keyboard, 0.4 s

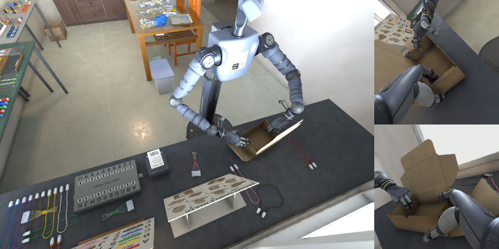R 398 946 621, 85 42 33, 46 -26 -85, 96, tips 15 -11 123, 21 104 125, 4 105 125, -12 105 122, -28 102 104. L 616 968 684, 6 100 -1, 89 -5 45, 24, tips 16 -27 124, 23 -66 125, 6 -66 124, -10 -42 58, -22 -41 54. Base. Camera 1012, 2 80 60, 100 -2 0

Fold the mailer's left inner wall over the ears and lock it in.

L> ring -1 2 7 little 1 0 3
